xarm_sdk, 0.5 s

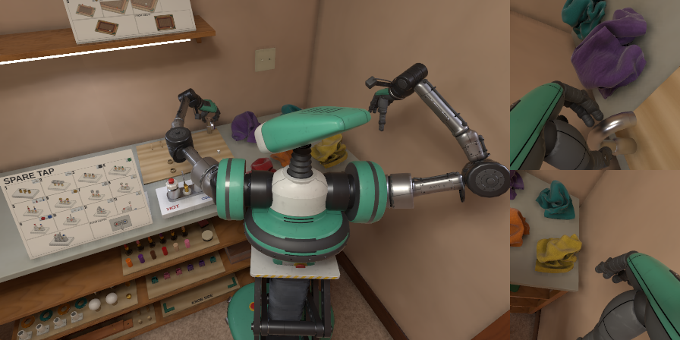R 301 -282 386, 0 0 -100, 100 0 0, 96, tips 15 -12 123, 21 106 124, 4 106 125, -13 107 122, -28 104 102. L 707 385 122, 38 16 -91, -43 90 -1, 34, tips 15 -22 124, 24 -72 125, 6 -71 125, -10 -40 66, -22 -39 59. Base. Camera -600 114 920, 75 2 -66, 3 -100 0
right.set_servo_cartesian([301.0, -282.2, 386.5, -180.0, 0.1, 90.0])
right.set_gripper_position(850)
right.move_thumb(15.0, -12.1, 123.1)
right.move_index(21.1, 105.7, 124.2)
right.move_middle(4.0, 106.3, 125.3)
right.move_ring(-12.5, 106.7, 121.6)
right.move_little(-28.2, 104.4, 102.2)
left.set_servo_cartesian([707.4, 384.7, 121.8, -179.2, 24.2, -154.4])
left.set_gripper_position(304)
left.move_thumb(15.2, -22.2, 124.1)
left.move_index(23.7, -71.5, 125.2)
left.move_middle(6.5, -71.3, 124.9)
left.move_ring(-10.0, -40.0, 65.9)
left.move_little(-21.6, -39.4, 59.3)
base.move(0.0, 0.0, 0.0)

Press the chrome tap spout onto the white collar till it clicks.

right.move_thumb(14.9, -12.0, 123.1)
left.set_servo_cartesian([707.4, 384.6, 121.9, -179.2, 24.2, -154.4])
left.set_gripper_position(183)
left.move_thumb(15.3, -28.9, 124.1)
left.move_index(23.7, -63.7, 125.2)
left.move_middle(6.5, -63.4, 124.9)
left.move_ring(-10.0, -40.0, 66.0)
left.move_little(-21.3, -39.4, 59.4)
base.move(-0.1, -0.1, 0.0)
